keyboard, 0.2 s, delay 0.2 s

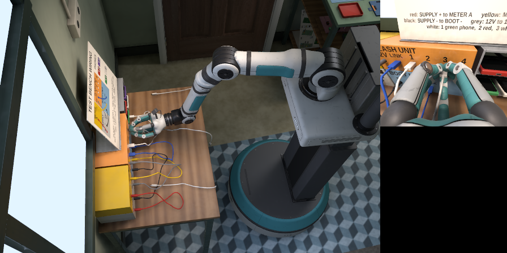R -264 1455 819, -96 7 -27, -10 80 59, 8, tips 0 -10 146, 9 -3 146, 9 12 147, -6 9 146, -12 -4 147. Base. Camera 2360, 0 87 50, 100 0 0

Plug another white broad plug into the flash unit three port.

> a3 x8
